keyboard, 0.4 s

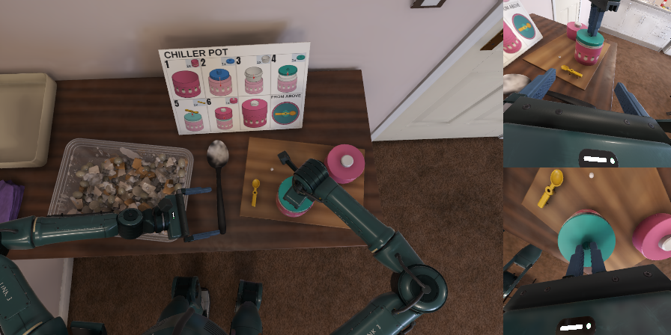R 131 915 173, 0 100 0, 62 0 78, 14. L -116 899 119, 90 39 20, 22 1 -98, 110. Base. Camera 1904, 0 97 26, 100 0 0

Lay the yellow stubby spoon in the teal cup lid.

R> a9 r29 w1 e5 z14
